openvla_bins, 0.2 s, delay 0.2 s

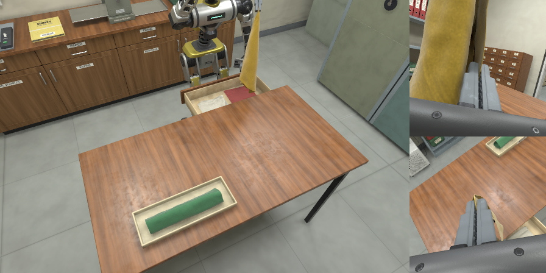R 235 -564 1135, -4 100 -1, -100 -4 2, 2. L 203 -374 1398, -24 45 -86, -96 -20 17, 2. Base. Camera 1845, 1 -65 -76

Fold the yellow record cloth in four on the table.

128 128 128 128 128 128 1 128 128 128 128 128 128 0 128 128 128
